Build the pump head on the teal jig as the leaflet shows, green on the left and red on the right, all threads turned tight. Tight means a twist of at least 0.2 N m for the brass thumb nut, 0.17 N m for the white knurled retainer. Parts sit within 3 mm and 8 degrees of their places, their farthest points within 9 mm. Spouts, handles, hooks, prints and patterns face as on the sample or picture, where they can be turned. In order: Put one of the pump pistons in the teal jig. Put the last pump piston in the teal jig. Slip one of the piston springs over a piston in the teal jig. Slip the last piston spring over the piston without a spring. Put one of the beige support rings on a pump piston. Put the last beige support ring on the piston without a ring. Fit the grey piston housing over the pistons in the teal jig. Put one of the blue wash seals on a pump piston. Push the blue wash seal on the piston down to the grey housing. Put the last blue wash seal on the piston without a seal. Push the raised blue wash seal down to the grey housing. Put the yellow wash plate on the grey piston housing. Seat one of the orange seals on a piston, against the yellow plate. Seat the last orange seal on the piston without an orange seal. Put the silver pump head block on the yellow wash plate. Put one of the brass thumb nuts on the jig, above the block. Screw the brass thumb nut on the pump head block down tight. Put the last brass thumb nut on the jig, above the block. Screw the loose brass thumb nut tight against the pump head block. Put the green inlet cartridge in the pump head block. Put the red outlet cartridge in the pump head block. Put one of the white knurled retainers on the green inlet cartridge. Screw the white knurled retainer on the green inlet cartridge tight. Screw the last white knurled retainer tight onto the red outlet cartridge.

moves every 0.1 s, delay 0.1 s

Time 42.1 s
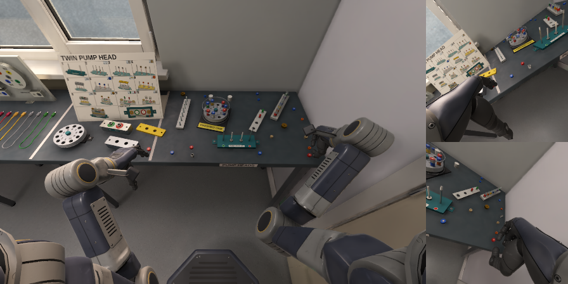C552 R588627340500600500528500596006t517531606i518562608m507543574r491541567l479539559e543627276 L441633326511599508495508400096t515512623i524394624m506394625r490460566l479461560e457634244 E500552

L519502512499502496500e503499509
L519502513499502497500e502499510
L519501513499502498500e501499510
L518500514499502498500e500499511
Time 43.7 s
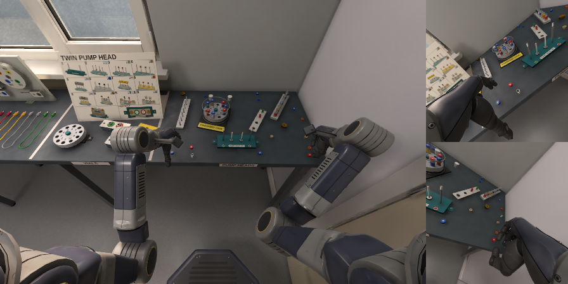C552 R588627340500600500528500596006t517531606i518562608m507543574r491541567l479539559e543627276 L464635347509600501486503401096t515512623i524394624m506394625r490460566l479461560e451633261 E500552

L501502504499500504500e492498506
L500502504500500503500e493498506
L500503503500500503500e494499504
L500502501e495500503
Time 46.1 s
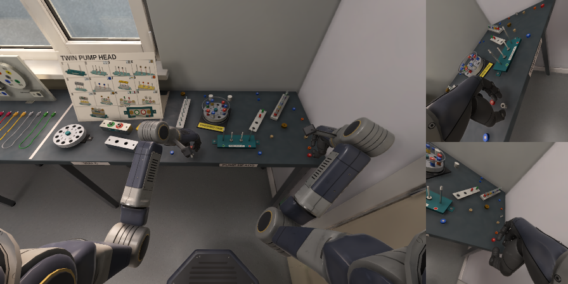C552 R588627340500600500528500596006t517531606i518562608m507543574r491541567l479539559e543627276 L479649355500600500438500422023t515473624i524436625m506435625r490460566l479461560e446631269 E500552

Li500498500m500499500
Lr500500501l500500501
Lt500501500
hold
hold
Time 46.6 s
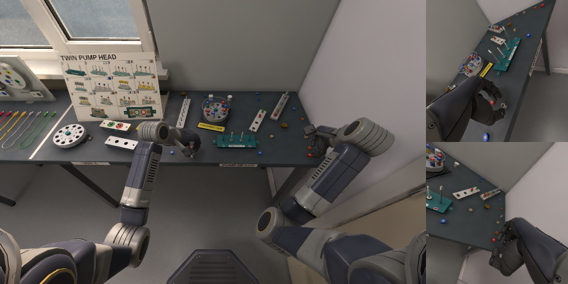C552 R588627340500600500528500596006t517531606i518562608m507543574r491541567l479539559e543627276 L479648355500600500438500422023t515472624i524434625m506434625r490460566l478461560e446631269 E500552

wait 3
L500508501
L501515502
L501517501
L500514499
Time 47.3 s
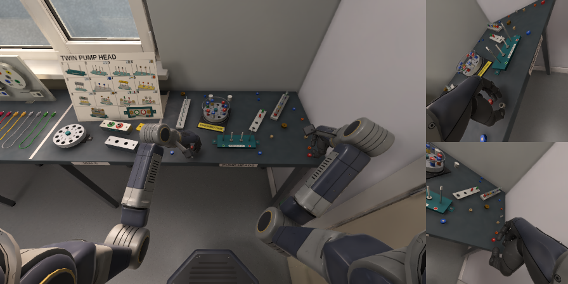C552 R588627340500600500528500596006t517531606i518562608m507543574r491541567l479539559e543627276 L479654356500600500438500422023t515472624i524434625m506434625r490460566l478461560e446631267 E500552

L500509499
hold
hold
Lt500496500i500503500m500504500
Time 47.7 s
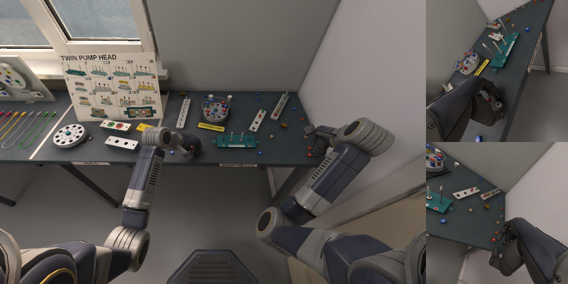C552 R588627340500600500528500596006t517531606i518562608m507543574r491541567l479539559e543627276 L479656356500600500438500422023t515472624i524434625m506434625r490460566l478461560e446632267 E500552

Lt500495500i500504500
Li500504500m500504500
Lt500495500i500504500m500504500
Lt500495500i500504500m500504500
Lt500495500i500505500m500504500
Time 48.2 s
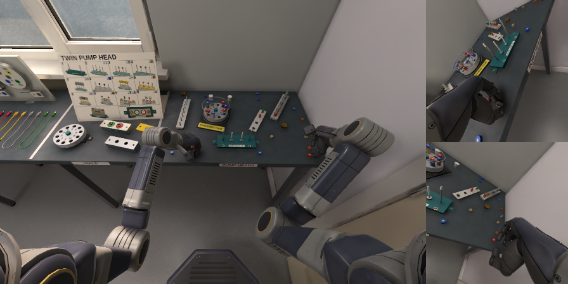C552 R588627340500600500528500596006t517531606i518562608m507543574r491541567l479539559e543627276 L479656356500600500438500422015t515469625i524439625m506439625r490460566l478461560e446632267 E500552

Lt500494499i500505500m500505500
Lt500494499i500505500m500505500
Lt500496500i500505500m500505500
Lt500496499i500501499m500501499
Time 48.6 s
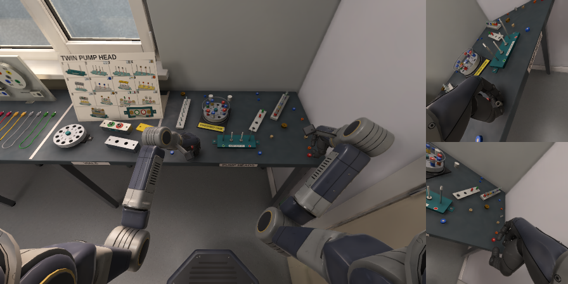C552 R588627340500600500528500596006t517531606i518562608m507543574r491541567l479539559e543627276 L479656356500600500438500422007t515466625i524444626m506444626r490460566l478461560e446632267 E500552

L499500498t500494498i499501499r500500498l501500498
L499492498r500500497
L500481499m500502499l501500497
L503471500t500496499r500500497
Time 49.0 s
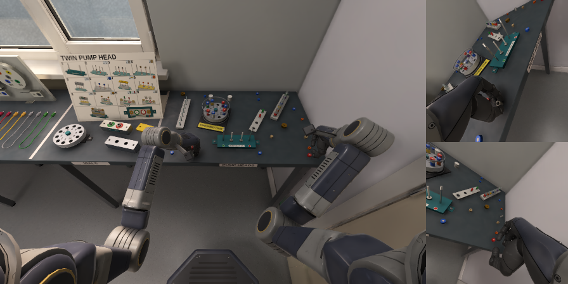C552 R588627340500600500528500596006t517531606i518562608m507543574r491541567l479539559e543627276 L479653356500600500438500422006t515465624i524444626m507443625r490460564l479461558e446631268 E500552

R500499499 L508467499500499500500
L516469499500498501500i500503499r500499498l500499498
L524474499500497501500
L531482499500496500500
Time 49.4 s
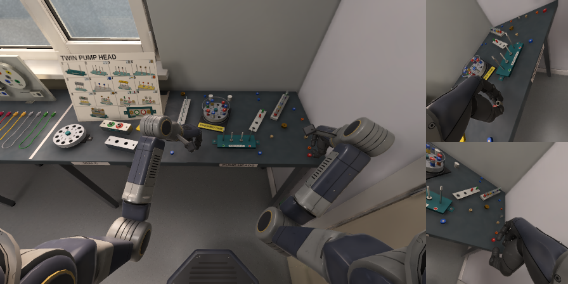C552 R588627340500600500528500596006t517531606i518562608m507543574r491541567l479539559e543627276 L484640356499600500440500420006t515465624i524444625m507444625r490460562l479460555e447629275 E500552

L535489499500495500500
L541493502500495500500
L546495506500494500500
L547495513500493500500
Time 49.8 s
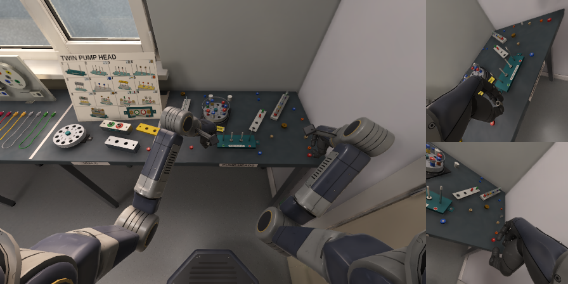C552 R588627340500600500528500596006t517531606i518562608m507543574r491541567l479539559e543627276 L501636357500600500445499416006t515465625i524444625m507444625r490459561l479460555e453625281 E500552

L546495519501493500500
L543495525501494500500
L540495527501494500500
L536495526501494499500
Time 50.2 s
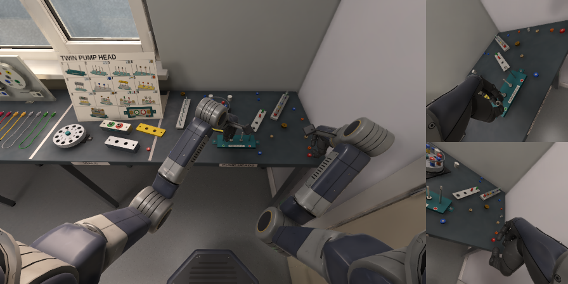C552 R588627340500600500528500596006t517531606i518562608m507543574r491541567l479539559e543627276 L518634364499600499453499412006t515465625i524444625m507444625r490459561l479460555e461619289 E500552

L530497522501495499500
L519503514501497500500t501496499
L508509506
L501507501500499499500
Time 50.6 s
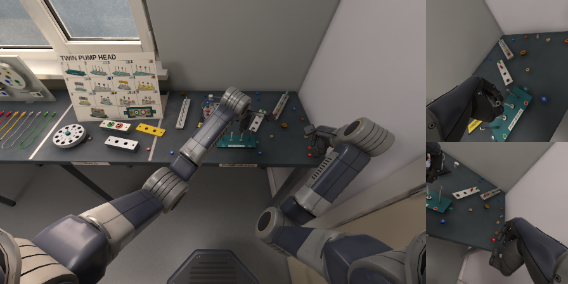C552 R588627340500600500528500596006t517531606i518562608m507543574r491541567l479539559e543627276 L532634374499600500460499409006t515465625i524444625m507444625r490459561l479460555e471609296 E500552

hold
L498500499
hold
hold
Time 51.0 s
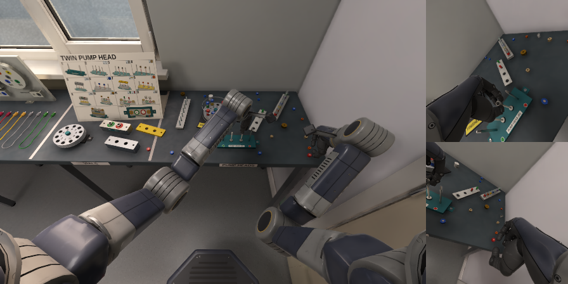C552 R588627340500600500528500596006t517531606i518562608m507543574r491541567l479539559e543627276 L532636374500600500460500408006t515465625i524444625m507444625r490459561l479460555e471609296 E500552

hold
L499499499
hold
L499498500
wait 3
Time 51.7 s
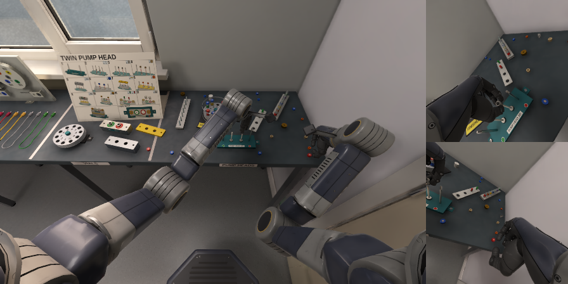C552 R588627340500600500528500596006t517531606i518562608m507543574r491541567l479539559e543627276 L532635375500600500460500408006t515465625i524444625m507444625r490459561l479460555e471609296 E500552

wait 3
L499504498
L498509497501500500500
L498511497
L499509499
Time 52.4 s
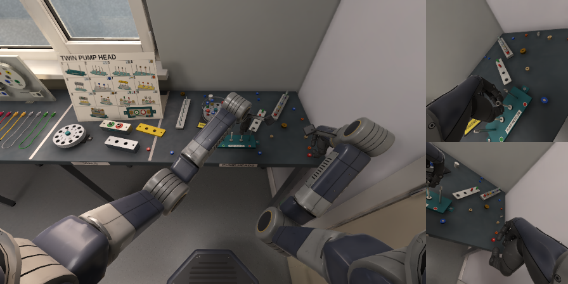C552 R588627340500600500528500596006t517531606i518562608m507543574r491541567l479539559e543627276 L532638374500600500460500408006t515465625i524444625m507444625r490459561l479460555e470610295 E500552

L499511499
L499514499
L499517499
L499518499
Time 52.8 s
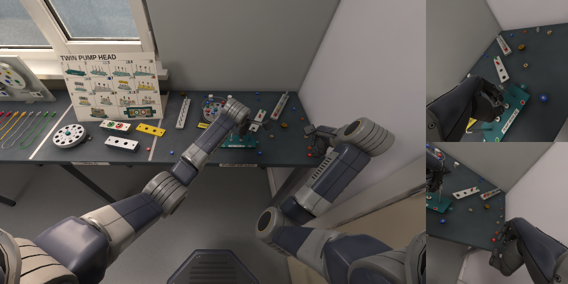C552 R588627340500600500528500596006t517531606i518562608m507543574r491541567l479539559e543627276 L532645374500600500460500408006t515465625i524444625m507444625r490459561l479460555e470612294 E500552

L499517498
L499515498
L499509499
hold
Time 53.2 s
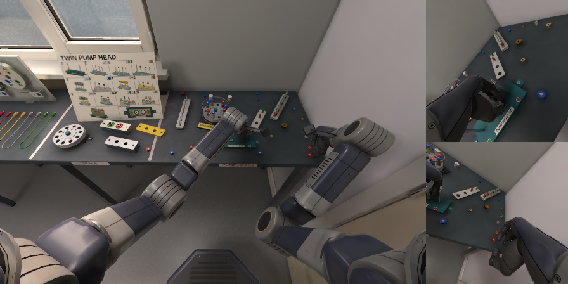C552 R588627340500600500528500596006t517531606i518562608m507543574r491541567l479539559e543627276 L532651374500600501460500408006t515465625i524444625m507444625r490459561l479460555e469613292 E500552

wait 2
Rt500497504i499505505m499500504
Rt500485514i499518515m498505523
Rt501469518i501533517m498528544
Rt499466512i503535508m501552543
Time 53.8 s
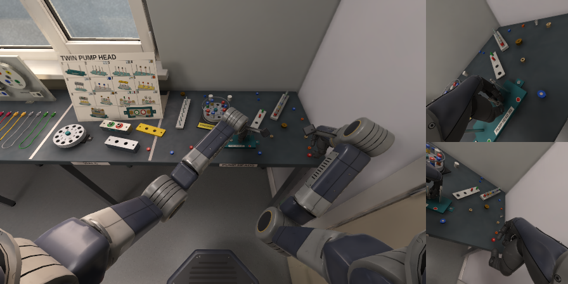C552 R588627340500600500528500596014t518527612i517569616m505543582r491541567l479539559e543627276 L532651374500600501460500408006t515465625i524444625m507444625r490459561l479460555e469613292 E500552

Rt499473503i504521500m503552526
Rt497486499i504510498m501536507
Rt498493498i503504499m500518500
Ri502501500
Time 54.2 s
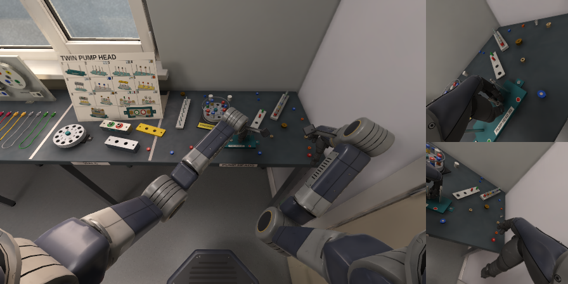C552 R588627340500600500528500596096t516490624i522606624m507601626r491541567l479539559e543627276 L532651374500600501460500408006t515465625i524444625m507444625r490459561l479460555e469613292 E500552

R499499500t500506501i501494501m500496500 Lt501496499m500501500
R502501506500499499500t500516501i500484501m500488500 Lt500499500i500501500
R506504514500498498500t500516501m500488500 Lt500501500i500499500m500499500
R510507523500497497500t500513500i500488500m500488500 Lt500502500i500498500m500498500
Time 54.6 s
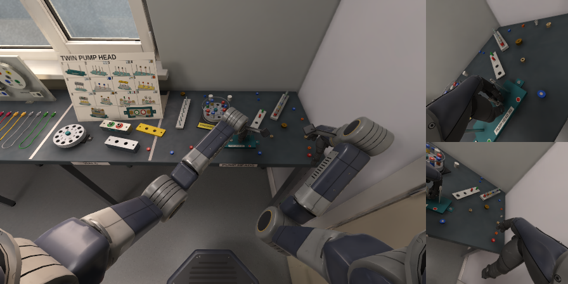C552 R589628342501600500527500596081t515499624i523594625m506597625r491541567l479539559e543626278 L532651374500600501460500408007t515466625i524444626m507444625r490459561l479460555e469613293 E500552

R512509531500496497500t500513500i500487500m500488500 L499499499t500503500i500497500m500496500
R515511537500495496500t500515500i500487500m500488500 L499490499t500504500i500496500m500495500
R517512540500494495500t500514500i500488500m500488500 L499479499t500504500i500494500m500494500r500500502l500500502
R517513541500494495500t500510500i500488500m500488500 L498469499
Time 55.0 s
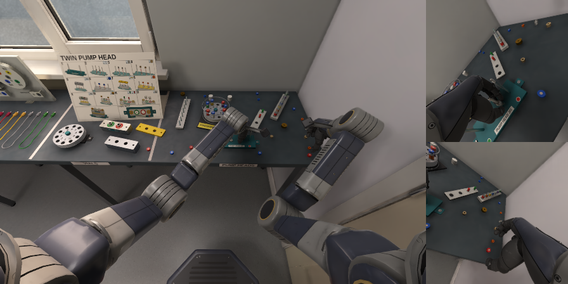C552 R595632357506600499520500598049t515516624i523579625m506582625r491541567l479539559e547622286 L532649374500600500460500408014t515469625i524440625m507439625r490459561l479460555e469613293 E500552

R518513542500494495500t500509500i500489500m500488500 L495464498r500500502
R518513542500494495500t500503500i500495500m500489500 L489464495500499500500r500500502l500500502
R517512542500494495500t500502500i500496500m500495500e514479524 L482467492500498500500r500500502
R517512541500495494500i500499500m500499500 L474475489499497500500r500500502
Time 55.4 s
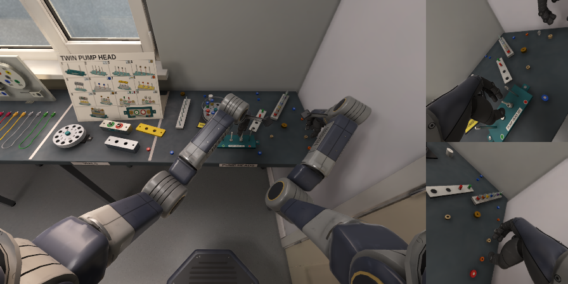C552 R603638373512599498512500599028t515525624i523568625m506569625r491541567l479539559e551616293 L530636373500600501461501408020t515471625i524436626m507436625r490459564l478460557e469612294 E500552

R517512541501495495500t501511497i500494498m500496498r500500498l500500499 L467483487499496500500l500501501
R515513536501495496500t500501500i500499500m500499500r500500499l501500500 L463491485500496500500
R512512529501496496500t500509498i500496499m500495499r500500498l500500499 L461496484500496500500
R507512517501497497500t499497501i500502501m500501501r500500501l500500501 L456498482499495500500r500500501l501500501
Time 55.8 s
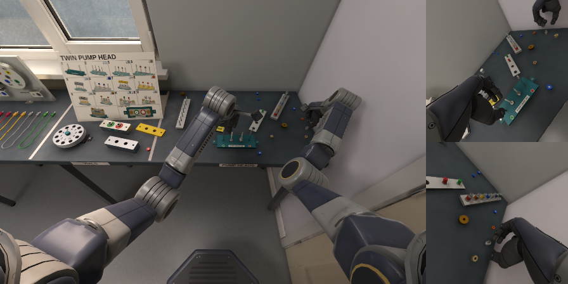C552 R611644390518598498504501600018t516531623i523564624m506565624r491541565l479539559e560606302 L517628368500600501466501406020t515471625i524436626m507436625r490459565l478461559e463616291 E500552

R502511507 L451499480499494501500
R499507501 L448499479499494501500
R499502499 L448499479499494500500
L448499480500494500500
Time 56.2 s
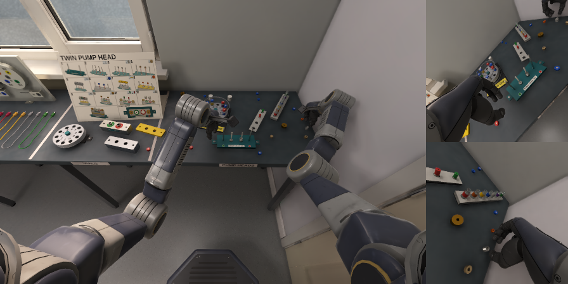C552 R613649395520598499502500600022t515528624i523565625m506566625r491541566l478539560e564603304 L494627359500600500475500403020t515471625i524436626m507436625r490459566l479461560e453625281 E500552

R499499499 L449499480500494500500
L453499481499495500500
L459499483499496501500
L470499488499497501500
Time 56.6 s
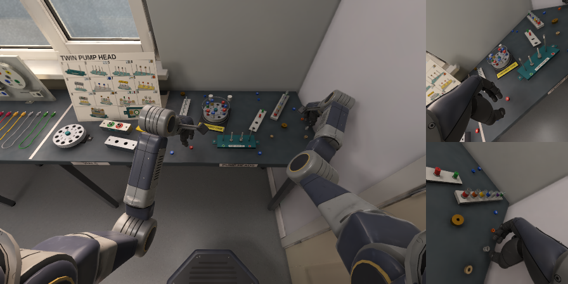C552 R613649396520598500502500600022t515528624i523565625m506566625r491541566l478539560e564603304 L473627351501600500483500401020t515471625i524436626m507436625r490459566l479461560e448630272 E500552

L480499492500497500500
L489500495
hold
hold
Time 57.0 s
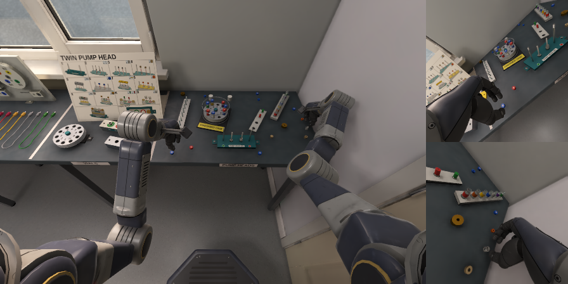C552 R613649396521598500502500600022t515528624i523565625m506566625r491541566l478539560e564603304 L465627348500600500486500401020t515471625i524436626m507436625r490459566l479461560e447630270 E500552

hold
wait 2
R498499499 L500500499
hold
L500500499
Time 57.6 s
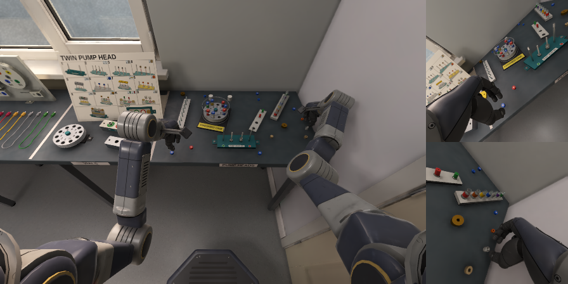C552 R613649396521598500502500600022t515528624i523565625m506566625r491541566l478539560e564603304 L465627348500600500486500401020t515471625i524436626m507436625r490459566l479461560e447630270 E500552

hold
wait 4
R500506496
R501514493
R501517494
